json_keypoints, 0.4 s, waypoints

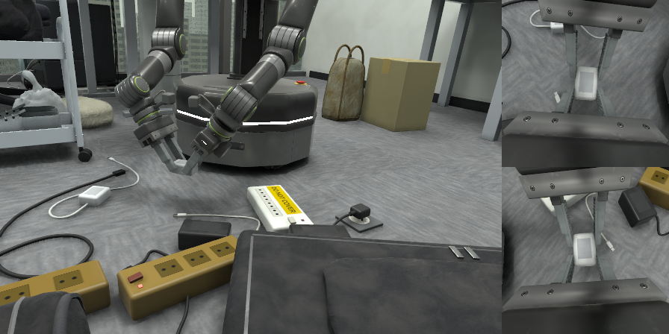R 476 -53 107, 5 57 -82, 100 -9 0, 40. L 480 -9 107, -5 -57 -82, -100 9 0, 39. Camera 1262 321 433, -91 -21 -36, -24 97 5
{"right": {"points": [469.3, -122.0, 205.2, 446.0, -50.3, 107.1, 505.6, -55.6, 107.3]}, "left": {"points": [486.2, 59.0, 205.2, 450.4, -6.9, 107.0, 509.1, -12.1, 106.8]}}

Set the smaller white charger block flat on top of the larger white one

{"right": {"points": [468.8, -122.5, 205.3, 451.2, -51.4, 107.1, 499.5, -55.7, 107.3]}, "left": {"points": [485.5, 59.8, 205.3, 436.9, -5.4, 107.1, 522.6, -12.3, 107.0]}}
